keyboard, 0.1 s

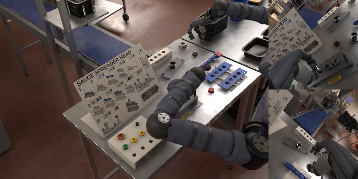R 255 843 1341, 0 100 0, -78 0 63, 35, tips 15 22 125, 23 72 126, 6 72 125, -10 40 66, -21 39 60. L 123 951 1012, 0 100 0, 69 0 -73, 16, tips 15 -30 124, 24 -61 126, 6 -62 125, -10 -43 56, -22 -41 51. Base. Camera 1070, -6 66 75, 100 9 0

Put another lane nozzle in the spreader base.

L> f2 w1 x15
